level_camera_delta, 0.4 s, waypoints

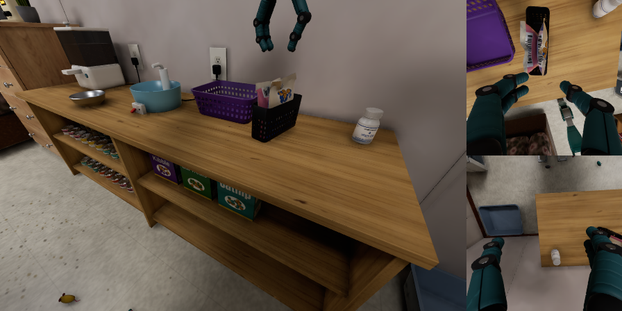R 307 -56 221, 0 100 0, -86 0 51, 126, tips 0 -75 146, 12 74 147, -12 74 147. L 107 18 493, 7 100 3, 69 -2 -73, 50, tips 0 34 145, 12 -33 147, -12 -33 146. Camera 276, 0 56 83, 100 0 0

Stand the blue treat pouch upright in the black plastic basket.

L482480473499500500500t500500500i500500500m500501501
